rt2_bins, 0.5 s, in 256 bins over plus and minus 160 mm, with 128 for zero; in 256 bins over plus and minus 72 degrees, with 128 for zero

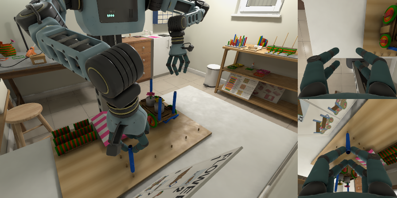R 578 -227 136, -18 18 -97, -71 -70 0, 8, tips 19 -10 132, 19 14 132, -19 8 131, -19 -5 131. L 325 200 161, 17 -1 -99, -1 -100 1, 38, tips 19 27 131, 19 -27 131, -19 -27 131, -19 27 131. Base. Camera 829 -360 429, -69 51 -51, 59 80 0

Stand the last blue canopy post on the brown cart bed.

0 57 179 147 128 128 128 255 128 128 128 128 128 128 128 128 128 128 128 128 128 128 128 128 128 128 168 128 128 128 128 128 128 128 128 128 128 128 128 128 128 128
